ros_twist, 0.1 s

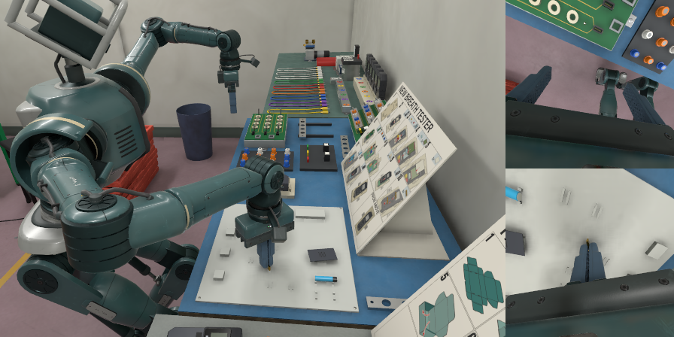R 441 -298 19, 0 0 -100, -90 -44 0, 2. L 387 343 145, 0 0 -100, 0 -100 0, 110. Base. Camera 403 -881 567, 3 87 -49, 100 -6 -5

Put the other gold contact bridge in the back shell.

right_twist: {linear: {x: -0.003, y: 0.004, z: 0.045}, angular: {x: 0.00, y: 0.00, z: 0.00}}
right_gripper: {position: 0.000}
left_twist: {linear: {x: 0.000, y: 0.000, z: 0.000}, angular: {x: 0.00, y: 0.00, z: 0.00}}
left_gripper: {position: 0.110}
cmd_vel: {linear: {x: 0.000, y: 0.000}, angular: {z: 0.00}}
